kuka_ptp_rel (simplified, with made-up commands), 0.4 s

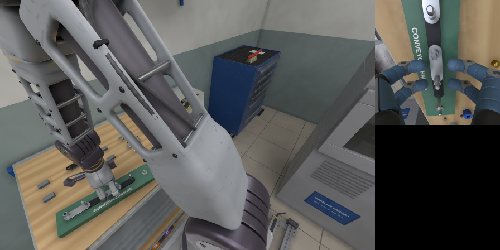R joints -16 30 132 -1 18 31, 645 112 57, 1 0 -100, 97 -23 1, 32, tips 18 -25 130, 18 23 130, -18 24 130, -18 -24 130. Torso joints 464. Base. Camera 242 127 604, 51 -57 -65, -74 -67 0

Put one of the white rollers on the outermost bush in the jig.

PTP_REL {A1 5.45, A2 -1.29, A3 -2.19, A4 0.70, A5 3.83, A6 7.89}
GRIP(38.0)
SET_thumb({thumb_x 0.0, thumb_y -2.2, thumb_z 0.2})
SET_index({index_x 0.0, index_y 2.8, index_z 0.7})
SET_middle({middle_x 0.0, middle_y 1.8, middle_z 0.7})
SET_ring({ring_x 0.0, ring_y -2.2, ring_z 0.8})
